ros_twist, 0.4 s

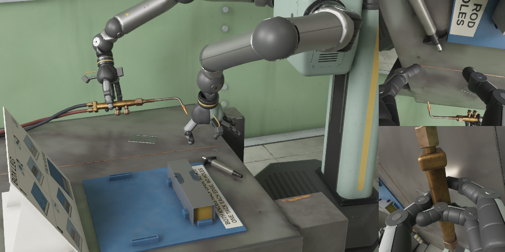R 682 -248 525, -7 57 -82, -25 -81 -54, 0, tips 0 -16 147, 23 12 146, 0 -20 106, -23 17 148. L 416 123 555, 1 -36 -93, 99 16 -5, 60, tips 0 39 145, 23 -103 129, 0 -38 146, -23 -102 129. Base. Camera 697 1677 1330, -14 -90 -42, -99 16 -1

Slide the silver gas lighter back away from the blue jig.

right_twist: {linear: {x: 0.000, y: -0.001, z: 0.000}, angular: {x: 0.00, y: 0.00, z: 0.00}}
right_gripper: {position: 0.000}
right_thumb: {thumb_x: 0.000, thumb_y: 0.000, thumb_z: 0.000}
right_index: {index_x: 0.000, index_y: 0.000, index_z: 0.000}
right_middle: {middle_x: 0.000, middle_y: 0.000, middle_z: 0.000}
right_ring: {ring_x: 0.000, ring_y: 0.000, ring_z: 0.000}
left_twist: {linear: {x: -0.083, y: 0.058, z: -0.047}, angular: {x: 0.66, y: 0.25, z: 0.76}}
left_gripper: {position: 0.060}
left_thumb: {thumb_x: 0.000, thumb_y: 0.000, thumb_z: 0.000}
left_index: {index_x: 0.000, index_y: 0.000, index_z: 0.000}
left_middle: {middle_x: 0.000, middle_y: 0.000, middle_z: 0.000}
left_ring: {ring_x: 0.000, ring_y: 0.000, ring_z: 0.000}
cmd_vel: {linear: {x: 0.000, y: 0.000}, angular: {z: 0.000}}
